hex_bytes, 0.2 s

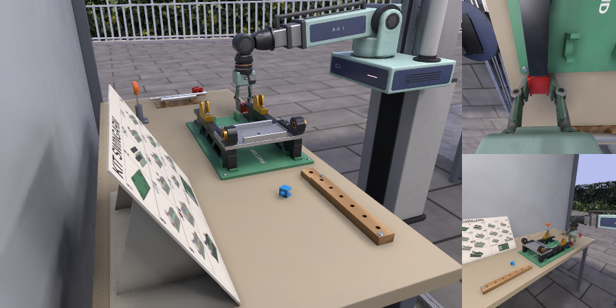R 40 393 1269, 0 100 0, -95 0 -32, 33. Base. Camera 1237, -1 43 91, 100 3 0

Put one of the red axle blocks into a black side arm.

83C81F80680080071DC28800800800
